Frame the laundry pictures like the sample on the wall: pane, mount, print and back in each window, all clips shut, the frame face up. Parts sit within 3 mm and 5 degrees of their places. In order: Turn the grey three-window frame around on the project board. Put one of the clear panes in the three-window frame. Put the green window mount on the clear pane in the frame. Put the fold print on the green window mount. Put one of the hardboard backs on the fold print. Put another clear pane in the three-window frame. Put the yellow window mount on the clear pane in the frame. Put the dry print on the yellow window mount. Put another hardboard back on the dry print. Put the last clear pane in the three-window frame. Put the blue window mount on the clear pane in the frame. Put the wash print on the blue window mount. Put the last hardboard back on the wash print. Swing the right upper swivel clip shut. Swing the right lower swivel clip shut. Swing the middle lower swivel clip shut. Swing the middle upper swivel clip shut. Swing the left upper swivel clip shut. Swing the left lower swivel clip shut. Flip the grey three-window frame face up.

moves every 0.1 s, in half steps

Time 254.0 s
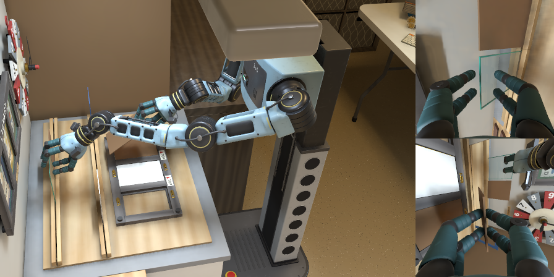C541 R457765569416550479452413488000t519491629i519506629m481508629r481493630e536773640 L394771520426565481563576516030t519523631i519477631m481478631r481523631e510731517

R579562415499498504500
R575556419499498504500
R562546435
R545532452
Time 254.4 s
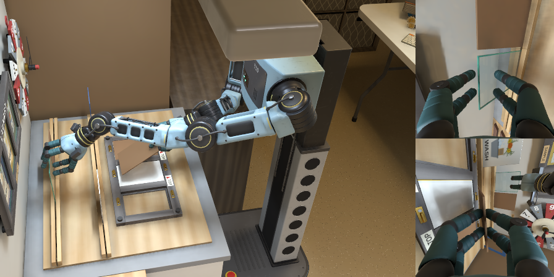C541 R470776554414547479454412488000t519491629i519506629m481508629r481493630e544774634 L394772520426564481562576516030t519523631i519477631m481478631r481523631e510731518

R529518472
R513508487
hold
hold
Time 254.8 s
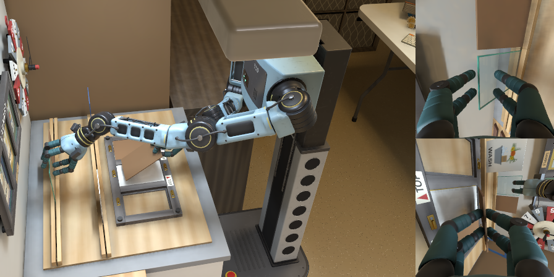C541 R472778551415547478454412488000t519491629i519506629m481508629r481493630e545774632 L394772520426564481562576516030t519523631i519477631m481478631r481523631e510731518

hold
hold
hold
R500498503 L504496501
hold
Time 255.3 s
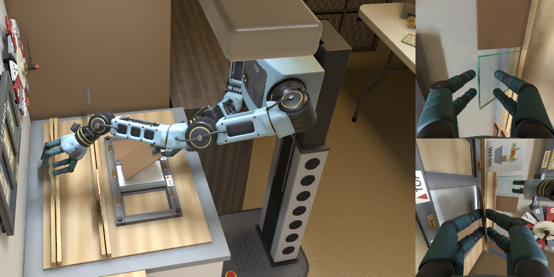C541 R472778551415547478454412488000t519491629i519506629m481508629r481493630e545774632 L394772520426564481562576516030t519523631i519477631m481478631r481523631e510731518

hold
hold
R498508499503500503500e489500501 L504500501t500495500i500505500m500504500r500495500
R497516497507498504500 L504502501
R497526497 Lt500495500r500495500
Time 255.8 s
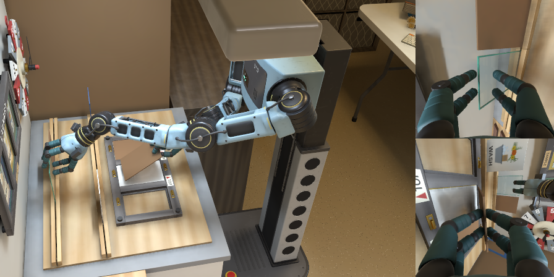C541 R472779551414547479455412487000t519491629i519506629m481508629r481493630e544774632 L394772520426564481562576516024t519520631i519480631m481480631r481520631e510731518

R501532498504498501500 Lt500495500i500505500m500504500r500495500
R508532499501498498500 Lt500495500i500504500m500504500r500495500
R511530499501498496500 Lt500495500i500504500r500495500
R514528499499498494500 Lt500495500i500504500m500504500r500495500
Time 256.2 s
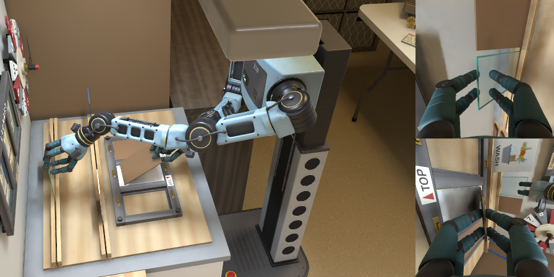C541 R472783551414547479455412484000t519491629i519506629m481508629r481493630e544774633 L394772520426564481562576516015t519515631i519484631m481484631r481516631e510731518

R511528499498498493500t500505498i500494498m500492497 Lt500497500i500505500m500504500r500495500
R504524501499498492500 Lt500501500i500499500m500499500r500497500
R497516500499498489500 Lt500496498i500505498m500504498r500495498
R490510499499498489500 L503500500t500493497i500510496m500509497r500490496
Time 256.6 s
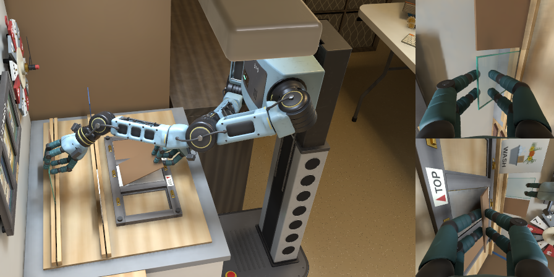C541 R473789551417552477451414484000t519491629i519507630m481508629r481493630e545774634 L394772520426565481563576516012t519513631i519485631m481484631r481513632e510731518

R487508497499498489500 Lt500491496i500514494m500513495r500487494
R491504498501498493500 Lr500487494
Li500512495
R500500500501500498500 Lt500494498
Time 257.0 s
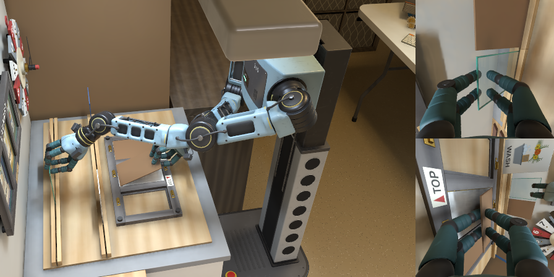C541 R472790551420555477447417484000t519491629i519507630m481507629r481493630e544774633 L394772520426565481563576516007t519510630i519487631m481486630r481511630e510731518

Li500512495r500489495
hold
Rt500504499i500495498m500495498r500508497
R500500500500504497500t500501499i500498499m500498499r500503499
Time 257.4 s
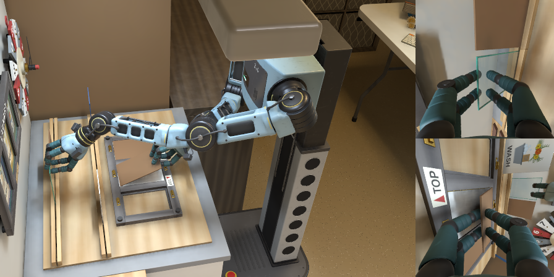C541 R472790551420556477447417484000t519491630i519507630m481507629r481492630e544774633 L394772520427565481563576516007t519510630i519487631m481486630r481510630e510731518

R500500500501506496500t500499500i500501500m500501500r500499500 Lr500491496
R500502500501506493500t500497500i500503500m500503500r500497500
R500502500503504490500t500495500i500506500m500505500r500495500
R497502497505502481500t500487501i500515501m500514501r500485500
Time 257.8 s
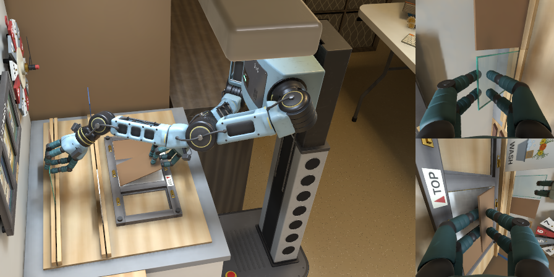C541 R471790551422560480442420485008t519487630i519511630m481511629r481488631e544774630 L394772520427565481563576516007t519510630i519487631m481486630r481510630e510731518

R493502496509502471500t500489501r500488500
R490504494509500461500t500493501m500509501
R491506495510500456500m500504501 L501496498
R497508497512500455500r500499500 L504488501500500500500
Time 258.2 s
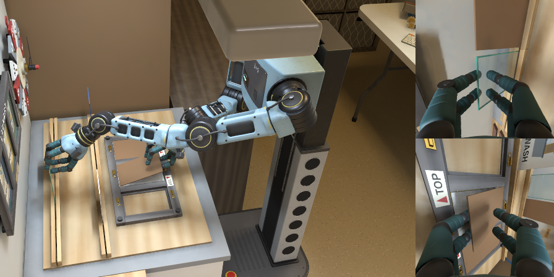C541 R470792550438576484426436481029t519477631i519522631m481522631r481478631e542774623 L394772520427565482563576516007t519510630i519487631m481487630r481510630e510731518

R504510501512500458500e470488452 L509478502501500496500
R514510502511498462500m500501500e466490469 L523472506501500490500
R522510505510498466500e464492483 L542472512503500487500
R523508506506500477500e484496492 L565474515502500488500
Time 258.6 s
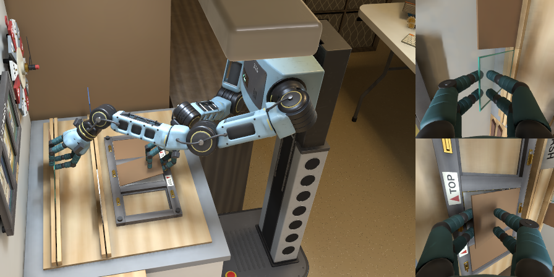C541 R472794550456589489414455477029t519477631i519523631m481523631r481477631e537772617 L398768522431570483568571517003t519510630i519491629m481490629r481510629e511733516

R522504508e502498494 L584476521
R523494506 L604482525499500502500i500506497m500506497r500492497
R522482511 L621492530498500506500m500504498r500494498e573594459
R507474532499500504500 L628502534498500509500i500503499e582588461
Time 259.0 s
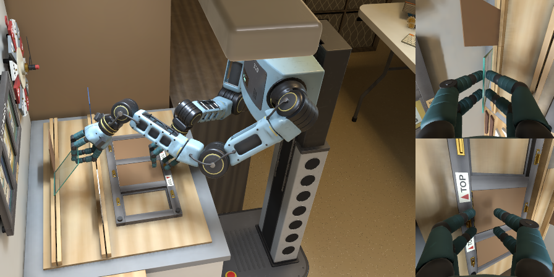C541 R476793552459591490412458477029t519477631i519523631m481523631r481477631e538772616 L416766526430570482568572517000t519508629i519493628m481492628r481507629e520748509

R487472559498500506500 L630508535498500509500t500496498
R466472591498500509500 L630510535498500509500
R454468611498500509500 L630508535496500507500
R451464621498500512500 L630508535498500506500
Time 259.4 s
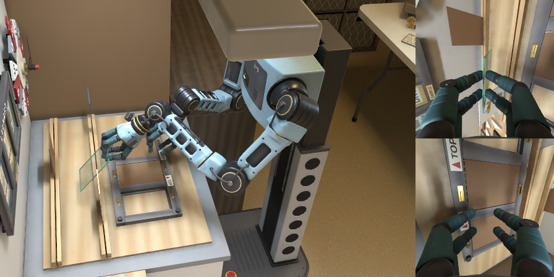C541 R471788567455589488414454478029t519477631i519523631m481523631r481477631e538773625 L438767531427565482564576516000t519508629i519492628m481492628r481507629e535761504

R451462624498502512500 L630508535498498506500
R449462624498502512500 L631510531498498509500e585538480
R449462624498502512500 L630510520497498510500e590530471
R450464622498500512500e494490581 L619516485496500515500
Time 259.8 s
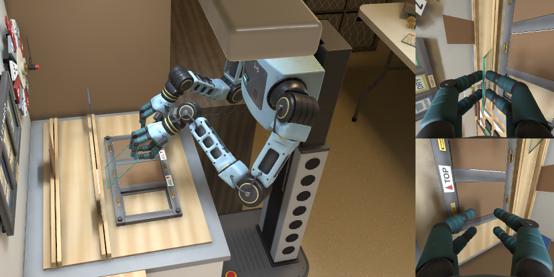C541 R463782586450586486417448479029t519477631i519523631m481523631r481477631e539773638 L457768535424562481560579515000t519508629i519492628m481492628r481507629e550768500

R453464615498502512500e494486579 L609522451493500518500
R463470594499502510500 L597526425493498520500
R473476569501502508500 L585526417493498520500
R485486540 L567522429496500517500
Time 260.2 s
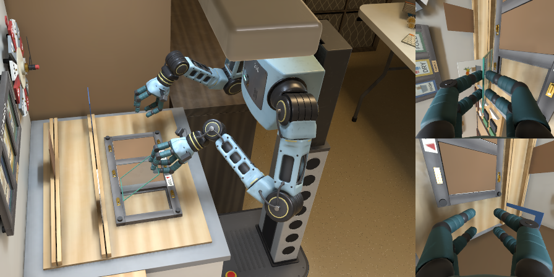C541 R456776604445582486420443480029t519477631i519523631m481523631r481477631e539771649 L475772523417551479549586513000t519508629i519492628m481492628r481507629e571766486

L549516447497500513500
L529508472
L513502487
hold
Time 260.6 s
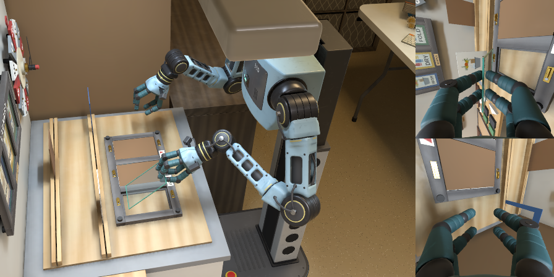C541 R455776605444582486421443480029t519477631i519523631m481523631r481477631e538771651 L479774518414547479546588512000t519508629i519492628m481492628r481507629e581761478

R502500501
L502498501499500502500
hold
Lt500496499
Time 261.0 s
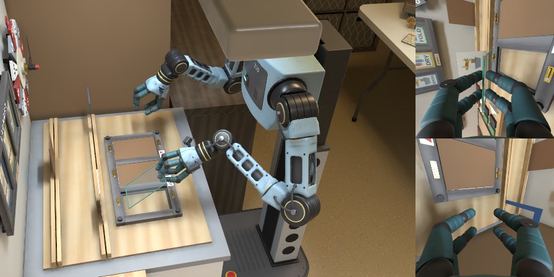C541 R455776605444582486421443480029t519477631i519523631m481523631r481477631e539771651 L479774518414547478545588512000t519508629i519492628m481492628r481507629e581761478

R497498500 L502504501
R479492503500500497500 L505524504497498500500
R452486507501500493500 L506544508496498499500t500496498
R420476511503500487500 L506552508m500504499e506506508
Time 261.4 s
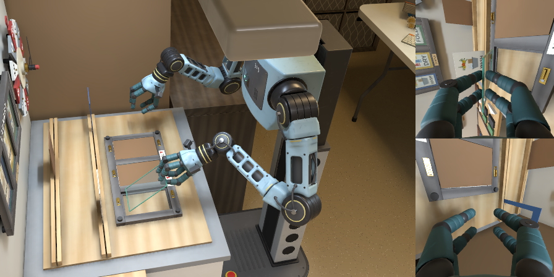C541 R450775606446583487419445480029t519477631i519523631m481523631r481477631e535771649 L480778518415546477545589511000t519507629i519492628m481492628r481507629e582762479

R393468512504500483500 L506548505498498499500e505502504
R378462515505500481500 L506544505501500498500
R372460516505500481500 L509544505503500497500t500496498m500505498
R372462516505500481500 L510542506504502495500
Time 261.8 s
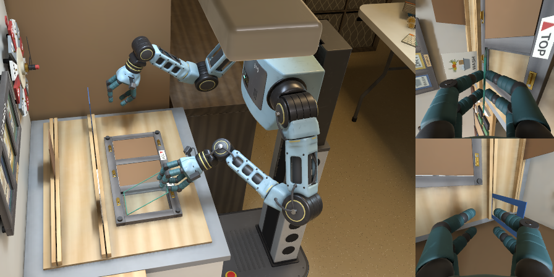C541 R432770608456589489414454479029t519477631i519523631m481523631r481477631e512765643 L480786519415547477546588511000t519507629i519492628m481492628r481507629e583762480

R375464513504500483500 L510534506505504494500
R385478503505500488500 L504524501506504492500
R400496492502500494500 L498516499506502492500
R432518490 L491510495506500490500
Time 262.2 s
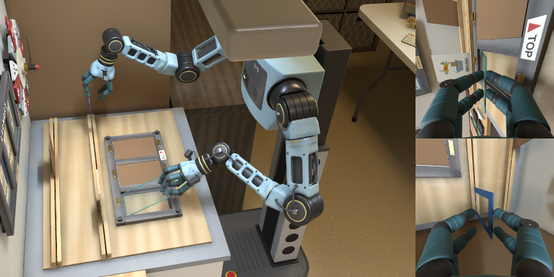C541 R410767609465593491410464477029t519477631i519523631m481523631r481477631e494752638 L481791519417552480550586513000t519507629i519492628m481492628r481507629e584762480

R464530493 L490508497506500490500
R488526498 L493504496
hold
Li500504499
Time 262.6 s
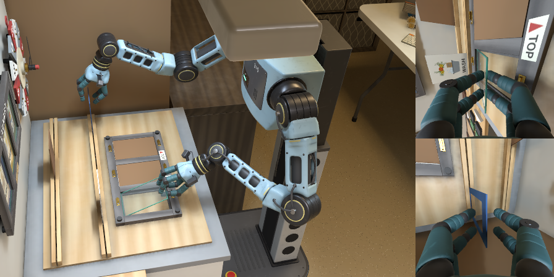C541 R407770609464593491410463478029t519477631i519523631m481523631r481477631e493750636 L480792519419556481554583515000t519507629i519493628m481492628r481507629e582762480

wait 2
L500500500
Rt500505500i500495500m500496500r500504500 Li500503499m500503499r500496498
R503500500 L500500500497500497500t500499500i500501500m500501500r500499500
R503502500t500505500i500495500m500496500r500504500 L500500500497500495500t500501500i500499500m500499500r500501500
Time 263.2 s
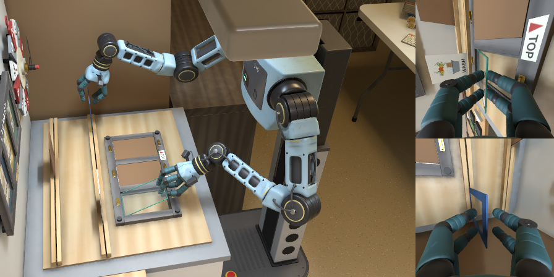C541 R407771609464593491410463478023t519481631i519520631m481521631r481480631e493750636 L480792519419556481554583515000t519508629i519493629m481492628r481508629e582762480

Rt500505500i500495500m500496500r500504500 L500500500499500492500t500503500i500497500m500497500r500503500
Rt500505500i500495500m500496500r500504500 L500502500502500488500t500505500i500495500m500495500r500505500
Rt500505500i500495500m500496500r500504500 L495500496505500481500t500513501i500487502m500487502r500513501
Rt500505500i500495500m500496500r500504500 L490500494507500470500m500489502
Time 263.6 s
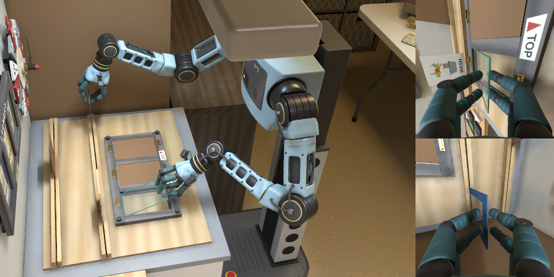C541 R407771609464593491410463478013t519486631i519515631m481517631r481484631e493751636 L479792519422560480558580515007t519512629i519489629m481489628r481512630e580763480

Rt500505500i500495500m500496500r500504500 L488502495509500461500t500508501i500491502m500491502r500509501
Rt500505500i500495500m500496500r500504500 L490504497510500456500i500495501r500505501
Rt500505500i500495500m500496500r500504500 L497508500512500458500m500497501
Rt500505500i500495500m500496500r500504500 L504508501512500458500t500501500r500501500
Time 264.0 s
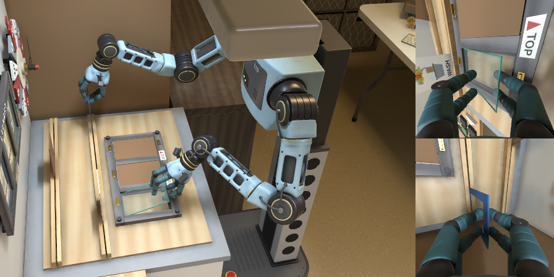C541 R407771609464593491410463478001t519492631i519510631m481512631r481489631e493751636 L478794518440579484576562519028t519522631i519478631m481478631r481523631e571764481

Rt500499500i500499500m500496500r500504500 L512506505511500462500i500499500
Ri500500499m500501500r500504500 L519502505510500466500i500499500
R504488501m500501500r500504500 L520500507506500477500
R510476503t500502499i500496498m500498499r500501499 L522498505
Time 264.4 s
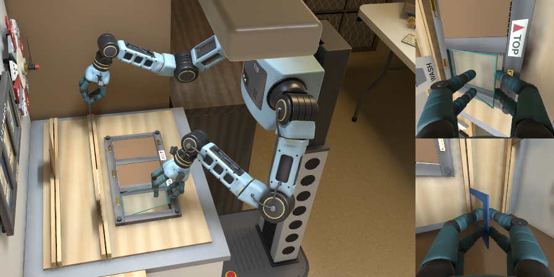C541 R407771609464593491410463478003t519491631i519510632m481511631r481492631e493751636 L481795519457590489587544522030t519523631i519477631m481478631r481523631e566765484

R529462509499500507500t500506498i500491497m500492498r500505498 L523490506
R552460515496500515500t500509496i500486494m500488495r500509495 L520480504
R581470521494500523500t500509496i500485494m500487495r500512494 L495468496e480494493
R603486526491500529500m500489495 L463460485
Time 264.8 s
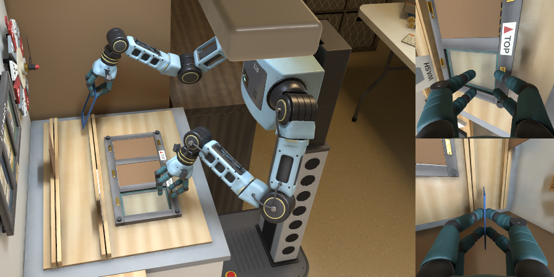C541 R414765611457590489413456478000t519493631i519507631m481507630r481493630e498755640 L483792520459591490588542522030t519523631i519477631m481477631r481523631e566764483

R616502529492500535500i500488494m500491496 L429448472500500497500
R622510526490500536500 L410438464
R618512502490500536500 L400432461501500496500
R611512473490498536500 L398430459
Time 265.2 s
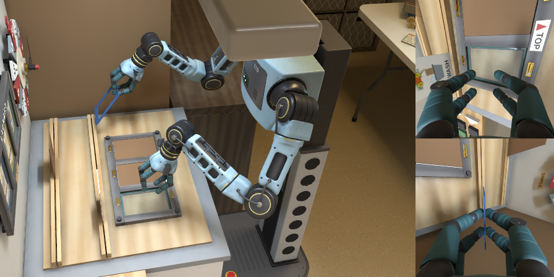C541 R433765614439578485425437481000t519493631i519507631m481507630r481493630e522768650 L469783514461591490589540522030t519523631i519477631m481477631r481523631e552762484

R595512436491498532500 L398428459501500498500
R582514412491500529500 L397428458501500498500
R571514400491500526500 L397432458501500498500
R568514397492500525500 L396440460
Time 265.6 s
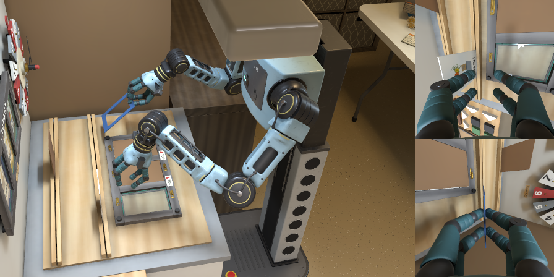C541 R448767601426564482438423484000t519493631i519507631m481507630r481493630e542772649 L451771507463593491590538523030t519523631i519477631m481477631r481523631e535753487

R565514401494498523500 L402462465500500500500
R560512407494498523500 L412486471
R550510425495498519500 L440514481
R536506444496500515500 L468528491
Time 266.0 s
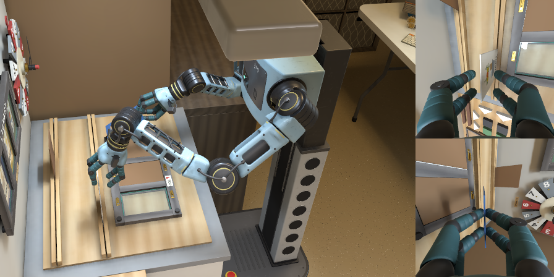C541 R457769585418553480449415487000t519493631i519507631m481507630r481493630e553773644 L435767502464593491590537523030t519523631i519477631m481477631r481523631e524744490

R523502470 L490526497
hold
R504500498499498502500
hold
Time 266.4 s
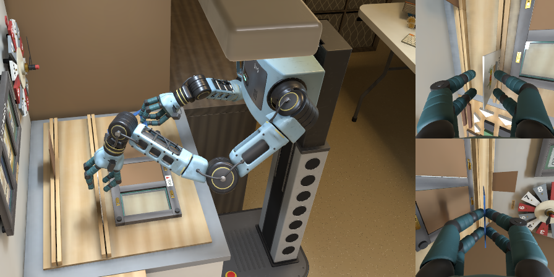C541 R460770581416550479452413488000t519493631i519507631m481507630r481493630e556772642 L434770502464593491590538523030t519523631i519477631m481477631r481523631e524745491

R502500501
hold
hold
Re462498530
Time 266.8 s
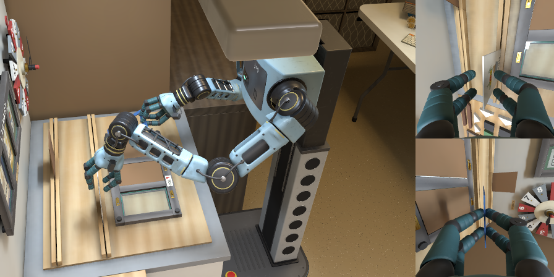C541 R460770581416550479452413488000t519493631i519507631m481507630r481493630e556772643 L434771502463593491590538523030t519523631i519477631m481477631r481523631e524745491

Re422492562
Re391482584
Re381470583
Re377458575
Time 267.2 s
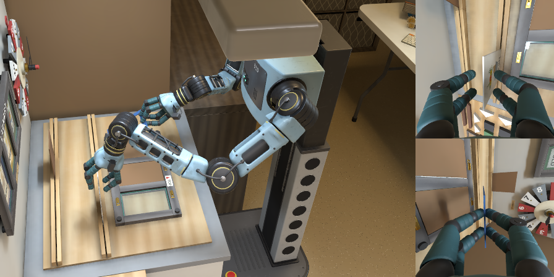C541 R460770581416550479452413488000t519493631i519507631m481507630r481493630e541770655 L434771502463593491590538523030t519523631i519477631m481477631r481523631e524745491

Re381448565
Re385442553
Re392436542
Re398432532
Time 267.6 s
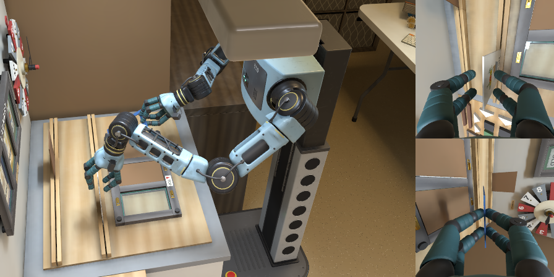C541 R460770581416549479452413488000t519493631i519507631m481507630r481493630e522761665 L434771502463593491590538523030t519523631i519477631m481477631r481523631e524745491

R502500494e412440515 Lt500496500i500505500m500505500r500495500
R511504475e442472485 L503502500
R521508450e470510452 Lt500496500i500505500
R535512420e488540417 L503502500t500496500i500505500m500505500r500495500
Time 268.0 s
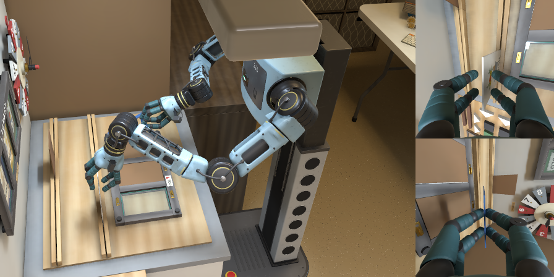C541 R461771576416550479452413488000t519493631i519507631m481507630r481493630e510755664 L434771502463593491590538523021t519519631i519482631m481482631r481519631e525745491

R543516398e496550395 Lt500496500i500505500m500505500r500495500
R549518385499500502500e501548381 Lt500496500i500505500
R550520381e507538376 Lt500496500i500505500m500505500r500495500
R550518381e513530378 Lt500496500i500505500m500505500r500495500
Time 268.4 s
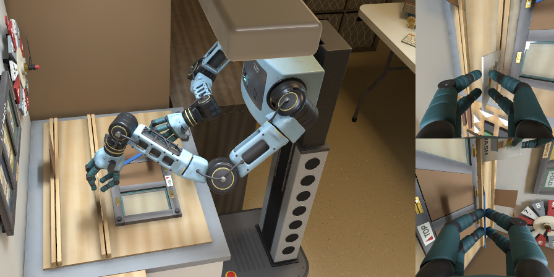C541 R469774556415549479452413488000t519493631i519507631m481507630r481493630e510763645 L434771502463593491590538523010t519514631i519488631m481487631r481513631e525745491

R550518381499498502500e518520379 Lt500496500i500505500m500505500
R552518382e522512383 Lt500496500i500505500m500505500r500495500
R552520382500498503500e525504386 Lt500496500i500505500m500505500r500495500
R548518386499498502500e529498391 Lt500496500i500505500m500505500r500495500
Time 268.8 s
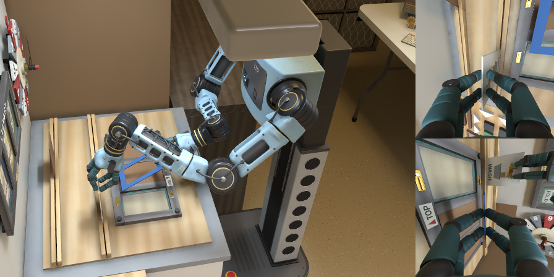C541 R477778536415548479454412488000t519493631i519507631m481507630r481493630e513766624 L434771502463593491590538523001t519510631i519492631m481492631r481509631e525745491

R545518397499498502500e530492402 Lt500499500i500502499m500502499r500498499
R535514417e523488423 Lt500497498i500507496m500507496r500493496
R528510442e509486445 Lt500494497i500512494m500512494r500489494
R514504470e500488472 Lt500493497i500513494m500513494r500487494
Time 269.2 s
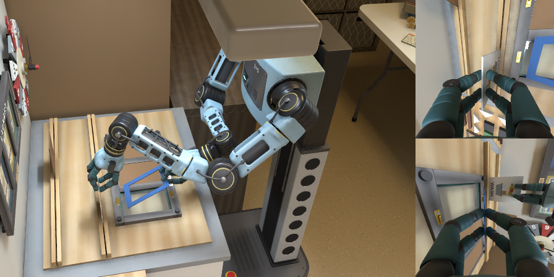C541 R482780522414547479455412488000t519493631i519507631m481507630r481493630e517764609 L434771502463593491590538523000t519509630i519493631m481493631r481508631e524745491

R506502490 Lt500493497i500512494
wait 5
L500498503
hold
hold
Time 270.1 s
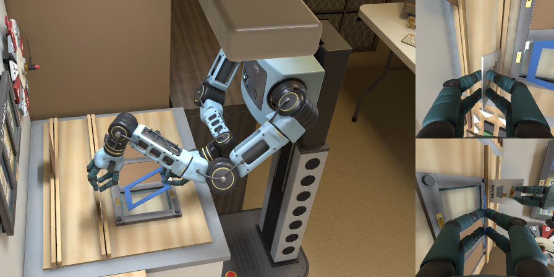C541 R483780520415547478454412488000t519493631i519507631m481507630r481493630e517763607 L434771502464593491590538523000t519508630i519494631m481493631r481508631e524745491

hold
R502498501t500509495r500510495e488494498 L502498504
Re475486495
Re465480495
R502510501502502501500
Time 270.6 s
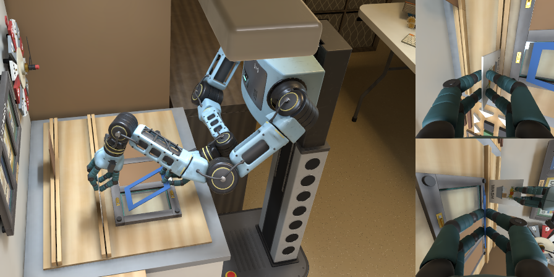C541 R483780520415547478454412488000t519494630i519507631m481507630r481493630e514761607 L434771502464593491590538523000t519508630i519494631m481493631r481508631e524745491

R504524501503504503500
R506534499
R504538501 L502498501
R503534500500500497500e503500497
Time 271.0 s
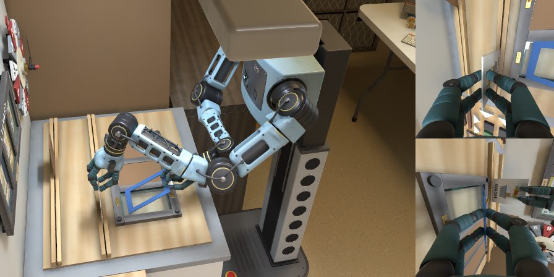C541 R483785520413546481455411488000t519493630i519507631m481507630r481493630e514761605 L434771502464593491590538523000t519508630i519494631m481493631r481508631e524745491

R501530498
R498520496499498494500
R497512495498498493500e509506502
R494504498498498490500
